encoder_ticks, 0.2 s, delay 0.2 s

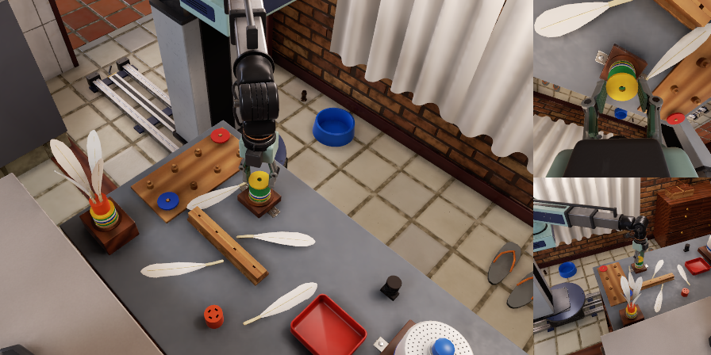R joints 38 91 122 122 0 -91 22, 604 -433 89, 0 0 -100, -86 -50 0, 47. Torso joints 693. Base. Camera 1089 -887 915, -45 44 -78, 70 72 1
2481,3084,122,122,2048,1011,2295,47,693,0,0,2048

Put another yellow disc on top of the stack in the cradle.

2480,3070,122,122,2048,1025,2295,44,693,0,0,2048
